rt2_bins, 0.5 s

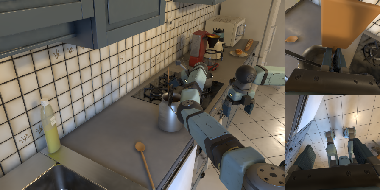R 508 54 1171, 0 0 -100, 0 -100 0, 94. L 864 228 1151, 30 78 -55, 93 -38 -3, 9. Camera -245 655 1717, 86 -20 -47, -23 -97 1

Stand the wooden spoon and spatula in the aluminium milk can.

0 128 128 128 128 128 128 0 126 126 105 128 130 128 121
